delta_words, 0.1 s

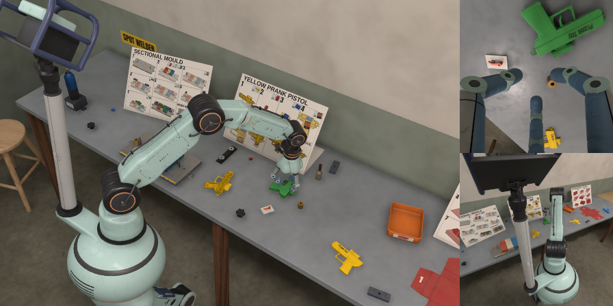R 217 1338 1255, -1 100 0, 100 1 -4, 42, tips 0 -29 146, 25 15 147, -25 14 147. Base. Camera 1444, 0 68 73, 100 0 0

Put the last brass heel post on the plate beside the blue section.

R right 48 down 11 near 25 cw 6 open 1t500500500i500500500m500500500 B500500500
